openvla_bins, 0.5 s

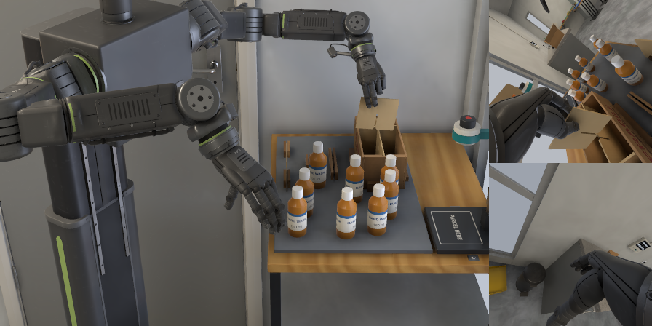R 15 80 1209, 3 87 50, 82 26 -51, 81, tips 13 -10 103, 18 89 104, 3 90 105, -11 90 102, -24 88 86. L 328 -156 1960, 27 87 41, -1 -42 91, 0, tips 12 -34 104, 20 -45 105, 5 -45 105, -8 -36 47, -18 -35 43. Base. Camera 1044, -3 -87 -49

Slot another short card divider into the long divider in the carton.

128 128 128 128 128 128 255 128 128 128 128 128 128 128 128 128 128 128 128 128 128 128 131 129 130 130 133 130 0 128 128 128 128 128 128 128 128 128 128 128 128 128 128 128 128 128 128
